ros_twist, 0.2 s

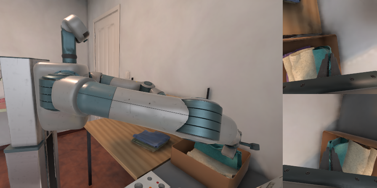R 892 -213 150, 68 42 -60, -54 -26 -80, 6. L 809 -43 149, 71 38 -60, 54 26 80, 7. Base. Camera 225 -740 564, 25 95 -19, 97 -24 4

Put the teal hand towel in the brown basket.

right_twist: {linear: {x: -0.054, y: -0.020, z: -0.051}, angular: {x: -0.12, y: 0.25, z: 0.00}}
right_gripper: {position: 0.005}
left_twist: {linear: {x: -0.051, y: -0.024, z: -0.051}, angular: {x: -0.13, y: 0.26, z: -0.01}}
left_gripper: {position: 0.005}
cmd_vel: {linear: {x: 0.000, y: 0.000}, angular: {z: 0.00}}
